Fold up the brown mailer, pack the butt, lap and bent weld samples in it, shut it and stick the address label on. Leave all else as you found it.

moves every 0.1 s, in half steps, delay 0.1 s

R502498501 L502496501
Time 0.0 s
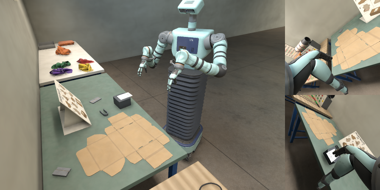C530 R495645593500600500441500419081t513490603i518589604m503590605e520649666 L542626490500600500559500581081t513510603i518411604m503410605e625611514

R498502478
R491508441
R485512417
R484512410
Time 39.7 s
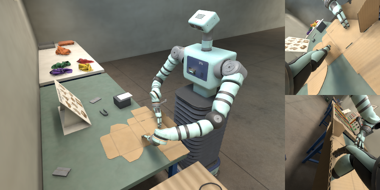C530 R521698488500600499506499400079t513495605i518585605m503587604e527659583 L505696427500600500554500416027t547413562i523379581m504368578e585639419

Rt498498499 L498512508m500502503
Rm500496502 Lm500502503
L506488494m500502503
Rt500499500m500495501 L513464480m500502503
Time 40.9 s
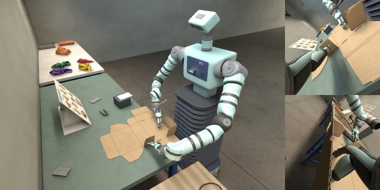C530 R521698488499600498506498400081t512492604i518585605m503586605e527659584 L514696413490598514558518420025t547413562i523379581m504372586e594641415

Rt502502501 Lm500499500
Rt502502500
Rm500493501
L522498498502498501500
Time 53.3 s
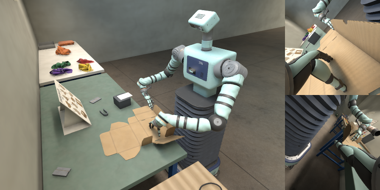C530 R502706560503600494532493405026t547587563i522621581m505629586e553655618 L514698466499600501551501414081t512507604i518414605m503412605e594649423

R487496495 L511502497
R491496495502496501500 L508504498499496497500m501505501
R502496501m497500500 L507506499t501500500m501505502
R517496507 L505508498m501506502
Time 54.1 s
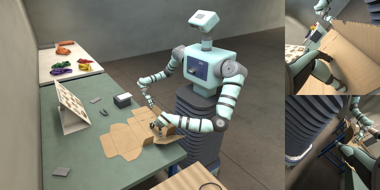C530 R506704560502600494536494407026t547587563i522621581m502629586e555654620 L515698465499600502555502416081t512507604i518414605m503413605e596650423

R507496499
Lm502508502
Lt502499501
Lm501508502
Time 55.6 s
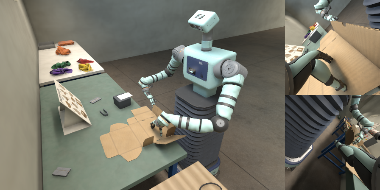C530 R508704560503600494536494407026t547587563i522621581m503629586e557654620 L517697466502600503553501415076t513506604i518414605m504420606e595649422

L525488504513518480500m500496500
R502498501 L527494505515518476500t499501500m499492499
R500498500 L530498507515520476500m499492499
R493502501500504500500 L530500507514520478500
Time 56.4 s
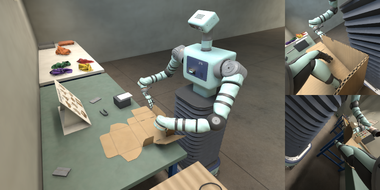C530 R504706560502600494531493405026t547587563i522621581m503629586e556655619 L530697469533593516532505405079t513506604i518414605m503415605e590645422

R484498496500498500500 L519500508501498498500
R487496495500496500500 L513498505500496500500
R491498495500494500500 L512498504500494500500
R493498496502494501500 L512498504500494500500
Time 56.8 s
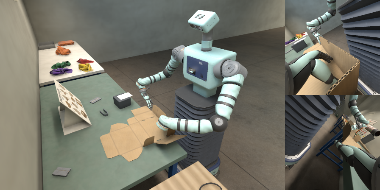C530 R500706560503600493532493406026t547587563i522621581m504629586e553655618 L534697471533593517533505406079t513507604i517414605m503415605e593647421

R496496498502496501500 L510498503500496500500
R498496499500498500500 L508498502500498500500
R500496500500498500500 L504498500500498500500i501501500
R505498503 L496494495
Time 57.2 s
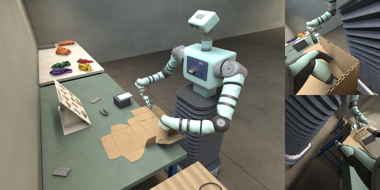C530 R499706559503600494535493406026t547587563i522621581m504629586e550655617 L536697471533593518536505407079t513507604i517414605m503415605e596647420

R518496505 L484490492499498502500
R538486502 L472490489493494510500
R550480500e540498514 L463490489485488519500
R535486498 L459490487482484525500
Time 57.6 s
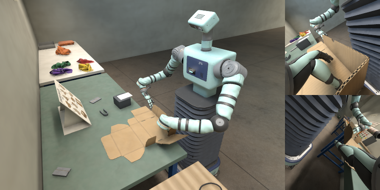C530 R505704560502600494535494407026t547587563i522621581m504629586e553654619 L530696470528595516539504408079t513506604i518415605m503415605e594646420

R514494499 L457490486482484525500i499499500
L459492487485484524500
L463498489486486522500
L471506491486490518500
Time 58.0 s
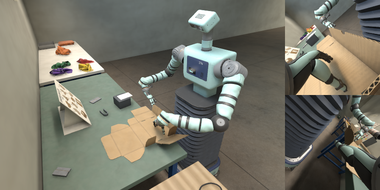C530 R508704560503600494535494407026t547587563i522621581m504629586e557654620 L520695467509599506550501413079t513506604i517414605m503415605e594647420

L480510494490492515500
L490506497
L498500499498498504500
hold
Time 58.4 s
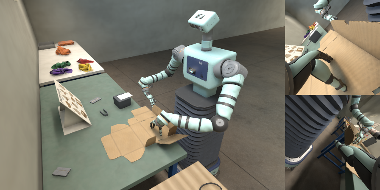C530 R508703560503600494535493407026t547587563i522621581m504629586e557654620 L516697466500600500554500416079t513506604i517414605m503415605e595648422

hold
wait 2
R521472477513502505500 L502502501
R542450455528504511500 L500506500500502500500
R547448446532504512500e478496499 L500508500
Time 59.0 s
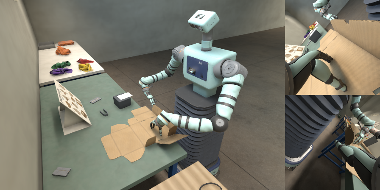C530 R509701558501600498535498406026t547587563i522621581m504629586e557654621 L515697466500600500554500416079t513506604i517414605m503415605e595648422

R542456447528504511500 L501510498500502500500
R532472453525504509500 L501510498
R517486459521504507500
R489492478512502504500
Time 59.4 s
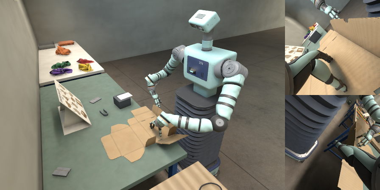C530 R518693547493597521531523408026t547587563i522621581m504629586e549653619 L515698466499600501553502415079t513507604i517414605m504415604e594649423

R459494496
R441496496498492499500e461498479 Lm499499502
R434498483498484499500e450500466
R438498467500478500500e442498456 Lm499498502
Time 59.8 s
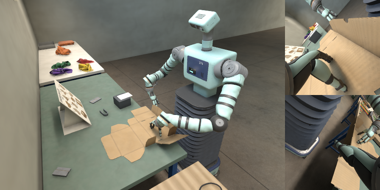C530 R510692544491596526532528409026t547587563i522621581m504629586e541653614 L515698466499600501553502415079t513507604i517414605m504416604e594649423

R442496456500476500500e442498447
R452496445500476500500 Lt500499500
R467498439499476502500m497500500 Lm499497501
R481500438499476502500m496501499
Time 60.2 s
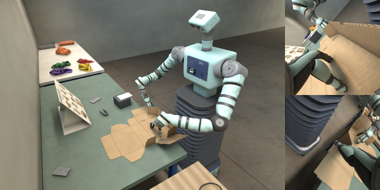C530 R497692535487596525548528417025t547587563i522621581m506628586e527653603 L515698466499600502553502415079t513507604i517414605m504416605e595649423

R493500437499476502500
R502502445499476502500 Lt499498501m499496501
R510504451500478500500e492508451
R518504458498482499500
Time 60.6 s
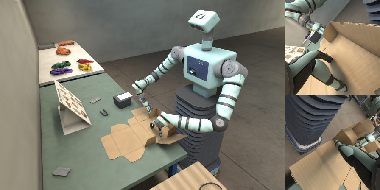C530 R495693521482596521564528429025t547587563i522621581m503628586e520653587 L515698466499600502553502415079t513507604i517414605m504416605e595649423

R523504465498482499500m500501498
R523502474499484502500i500499500m501500499 Lm498496501
R524504481499486502500i500500499m501500500
R523504487500490500500i501500500
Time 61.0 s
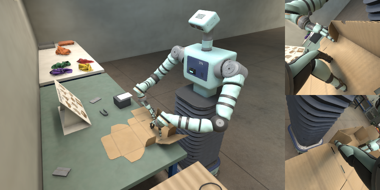C530 R499694514479596519572528437025t547587563i522620582m502629585e520654583 L515698466499600502553502415079t513506605i517414605m504415605e595649423

R519502494i501502498 Lm498496500
R514500499500498500500i501502497
R511500501i501502497m501500500
Ri501502497 Lm498496500
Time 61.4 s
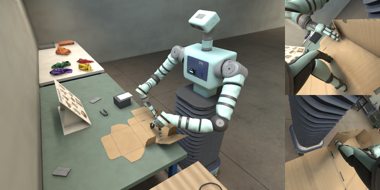C530 R503695512478596518575528440025t547587563i522619583m503629585e521655582 L515698466499600502553502415079t513506605i517414605m504415605e595649423

R496498503500502500500t499501500i501502496 Lt499500500
R473492517500512500500t500501500i501502496
R450486530500522500500i501502495
R448490522497522496500t501500500e494494511 Lm498496501
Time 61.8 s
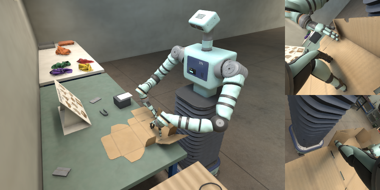C530 R501695513479596519573528438024t546587563i522619583m504629585e520654583 L515698466499600502553502415079t512506605i517414605m503415605e595649423

R455496508496520495500t499500500i501502496
R459498501495520497500t501500500i500500501
R460498503495520497500i500500501 Lm498495501
R466498516493520496500t501500500i499499502 Lt500499500
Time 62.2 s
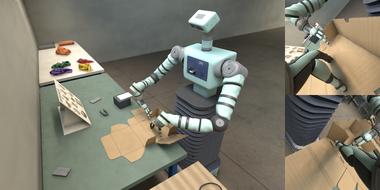C530 R491694516485597519562524426026t547587563i523622579m504629585e519653584 L515698466499600502553502415079t512506604i517414605m503415605e595649423

R475498530491520495500 Lt501500500
R479500534491518495500t499500500 Lt500501500m498495500
R480500533493514496500 L500510500
R489498521495508497500
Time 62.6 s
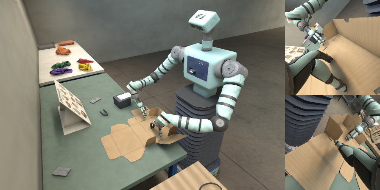C530 R485694522491599515551517416025t547587563i522621581m504629585e520653588 L515698466499600502553502415079t513507604i517414605m503415606e595649423

R495498509496504498500
Lm498494500
hold
hold
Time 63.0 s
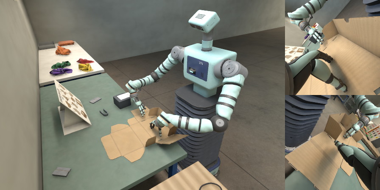C530 R483694524493599512548514413025t546587563i522621581m504629585e521653591 L515698466499600502553502415079t513507604i517414605m503415605e595649423

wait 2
R499498502
hold
R499500502
hold
R500498500 Lt500499500
R500490500
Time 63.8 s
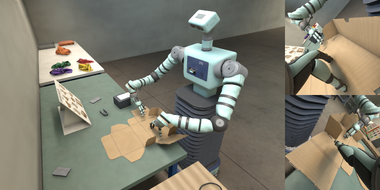C530 R483694525493599512548514413025t546587563i522621581m504629585e521653591 L515698466499600502553502415079t513507604i517414605m503415605e595649423

R502456501e487488507
R506420501500502500500e478474516
R519416503498506499500e480472525
R533430506496510498500e492480532
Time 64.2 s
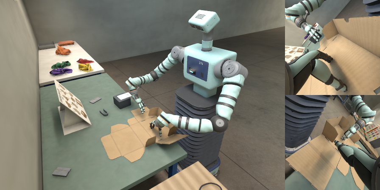C530 R483685525493599512547514413025t546587563i522621581m504629585e518650593 L515698466499600502553502415079t513506604i517414605m503414605e595649423

R554454509495518497500e513496539
R573474512495524497500e537510545 Lm499495500
R589490516493528496500e559522547
R598500516491530495500e577530548
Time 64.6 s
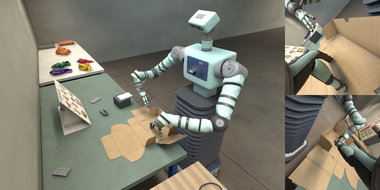C530 R497674527495599509533510406025t546587563i522621581m504629585e526650605 L515698466499600502553502415079t513506604i517414605m503414605e595649423

R601506515491530495500e588532543
R599508514491530495500e598530537
R594516511493526496500e607530525
R585528507495522497500e613530513
